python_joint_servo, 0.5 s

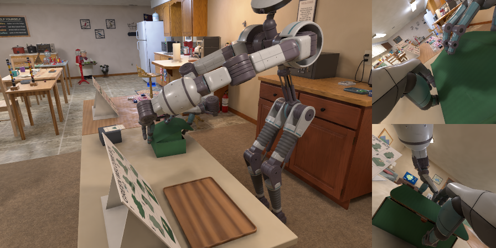R joints 88 31 -104 114 -18 -91 105, 706 0 103, 64 -5 -77, 77 -6 64, 103, tips 21 -4 153, 30 119 155, 6 119 154. L joints 105 17 -114 45 -23 57 86, 869 12 64, 0 -17 -99, 7 98 -17, 24, tips 21 -35 153, 30 -80 155, 6 -80 154. Torso joints 475. Base. Camera 1126 1207 586, -35 -87 -35, -93 38 -2
right.servo_j([1.530, 0.538, -1.814, 1.987, -0.321, -1.589, 1.832])
right.gripper.move(0.103)
right.move_thumb(0.021, -0.004, 0.153)
right.move_index(0.030, 0.119, 0.155)
right.move_middle(0.006, 0.119, 0.154)
left.servo_j([1.837, 0.290, -1.995, 0.789, -0.410, 0.987, 1.498])
left.gripper.move(0.024)
left.move_thumb(0.021, -0.035, 0.153)
left.move_index(0.030, -0.080, 0.155)
left.move_middle(0.006, -0.080, 0.154)
torso.move(0.475)
base.move(0.000, 0.000, 0.000)

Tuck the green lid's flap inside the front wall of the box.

right.servo_j([1.601, 0.555, -1.727, 1.971, -0.065, -1.495, 1.747])
right.gripper.move(0.091)
right.move_thumb(0.021, 0.005, 0.154)
right.move_index(0.029, 0.116, 0.156)
right.move_middle(0.006, 0.117, 0.154)
left.servo_j([1.836, 0.290, -1.995, 0.790, -0.409, 0.989, 1.496])
left.move_index(0.030, -0.080, 0.154)
